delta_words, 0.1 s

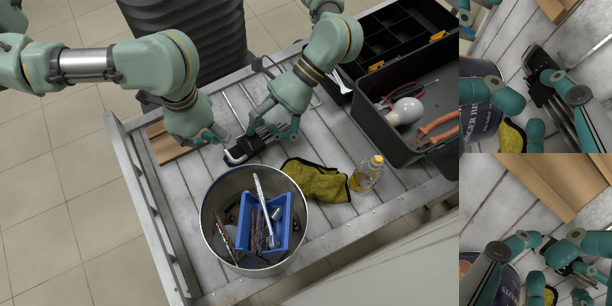R -129 567 306, 1 100 0, 78 -1 62, 9, tips 0 0 146, 16 9 109, -16 10 108. L -14 597 332, -66 61 -43, -28 33 90, 19, tips 0 15 152, 16 -10 108, -16 -9 108. Base. Camera 643, -11 90 43, 99 12 0

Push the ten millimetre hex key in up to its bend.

R right 1 down 1 near 1 tipaway 0 close 1i500500500m500500500 L left 1 down 20 away 1 tipaway 1 tipright 1 open 6t500508503i500499500m500500500 B500500500
